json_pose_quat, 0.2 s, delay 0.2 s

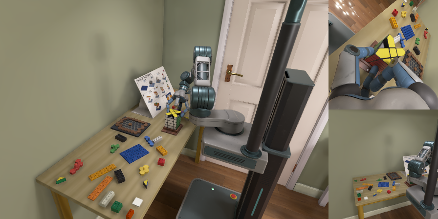R 399 -80 100, -1 72 -69, 100 1 -1, 72, tips 0 -45 158, -23 0 98, 0 46 157, -33 0 157. Base. Camera 29 945 701, 35 -81 -47, -91 -42 4
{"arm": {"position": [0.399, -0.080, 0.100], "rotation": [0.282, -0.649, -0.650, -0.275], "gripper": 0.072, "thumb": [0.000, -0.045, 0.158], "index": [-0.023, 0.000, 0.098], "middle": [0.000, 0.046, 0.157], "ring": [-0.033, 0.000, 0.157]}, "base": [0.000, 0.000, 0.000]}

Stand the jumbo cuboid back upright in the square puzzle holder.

{"arm": {"position": [0.398, -0.082, 0.099], "rotation": [0.293, -0.642, -0.649, -0.285], "gripper": 0.058, "thumb": [0.000, -0.038, 0.157], "middle": [0.000, 0.033, 0.154]}}
